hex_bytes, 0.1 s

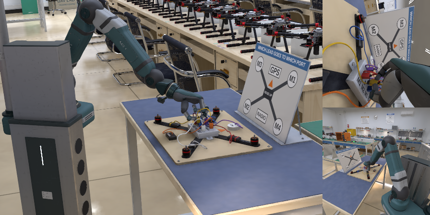R 107 644 1857, 26 78 -57, 96 -19 19, 3, tips 16 33 107, 18 58 109, 6 45 62. Base. Camera 705, -2 30 95, 100 6 0

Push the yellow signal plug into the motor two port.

81380B80F80780C7FBFFF800800800800800800800800800800800800
